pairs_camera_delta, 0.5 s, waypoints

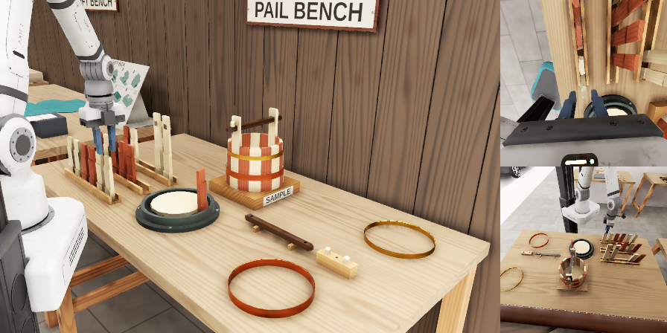R -406 -51 1239, -1 94 35, 72 -23 65, 28. Base. Camera 547, 1 -94 -35

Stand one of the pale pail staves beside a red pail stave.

position x=+0 y=+37 z=+13 rotation rx=+0.1 ry=+0.3 rz=+0.0 | base forward=+1 left=+0 turn_left=+0.0
